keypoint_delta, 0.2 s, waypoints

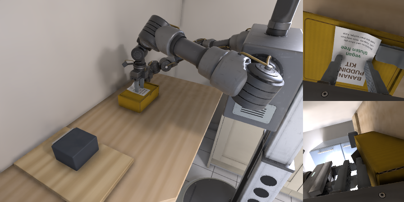R -71 520 989, -48 9 -87, 4 100 7, 12. L -55 531 937, -2 100 1, 48 0 88, 44. Base. Camera 1517, 1 55 83, 100 -3 0

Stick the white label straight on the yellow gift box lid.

R500500500 L501505499501500504497500496 B500500500
